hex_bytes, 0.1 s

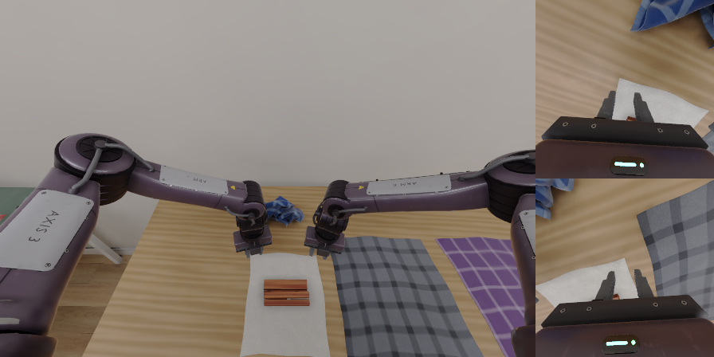R 170 659 296, 0 100 0, 97 0 -25, 34. L -47 661 302, 0 100 -1, 97 0 25, 32. Base. Head 0 45. Camera 1536, 0 71 70, 100 0 0

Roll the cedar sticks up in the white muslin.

81E7AD84680281A73CB7581782883D8108028CBB4D800800800800800
